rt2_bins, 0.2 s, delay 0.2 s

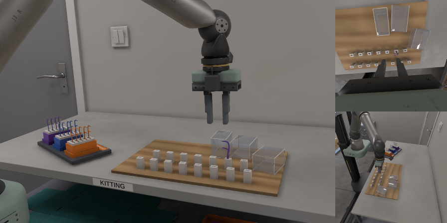R 448 -408 141, 0 -3 -100, 2 -100 3, 29. Base. Camera -343 -639 359, 88 41 -23, 41 -91 -5

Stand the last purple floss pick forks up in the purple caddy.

0 128 127 120 128 128 128 188 128 128 128
